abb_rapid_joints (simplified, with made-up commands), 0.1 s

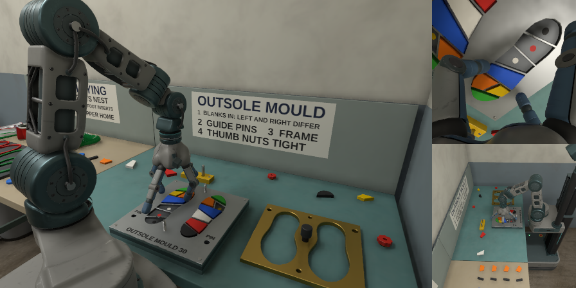R joints -66 77 5 127 0 47 -100, 416 92 56, 0 0 -100, 3 100 0, 70, tips 0 -44 157, 117 0 144, 0 45 157, -117 0 145. Torso joints 515. Base. Camera -133 -315 450, 84 42 -34, 44 -90 0
MoveAbsJ [-65.7,77.0,5.2,127.5,0.3,47.5,-100.1], v10, fine, tool0;
g_MoveTo 70.1;
Set_thumb [0.0,-44.5,156.9];
Set_index [117.3,0.0,144.0];
Set_middle [0.0,44.6,157.4];
Set_ring [-116.8,0.0,144.5];
Set_torso [515.4];
Set_base [0.0,0.0,0.0];

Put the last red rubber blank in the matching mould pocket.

MoveAbsJ [-65.6,71.7,8.3,120.8,0.3,51.0,-89.8], v300, fine, tool0;
g_MoveTo 63.7;
Set_thumb [0.0,-43.0,156.9];
Set_index [123.4,0.0,138.6];
Set_middle [0.0,41.0,156.9];
Set_ring [-123.5,0.0,138.8];
